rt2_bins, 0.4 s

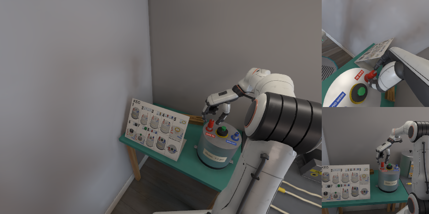R 543 -153 280, -10 5 -99, 32 95 1, 24, tips 22 34 176, 21 99 178, 9 61 97, -14 58 86, -31 57 77. Base. Camera 28 152 787, 79 -3 -61, -4 -100 0

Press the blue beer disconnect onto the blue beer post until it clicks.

0 135 128 155 128 127 126 208 128 128 128 128 128 128 128 128 132 128 128 129 129 128 129 128 128 128
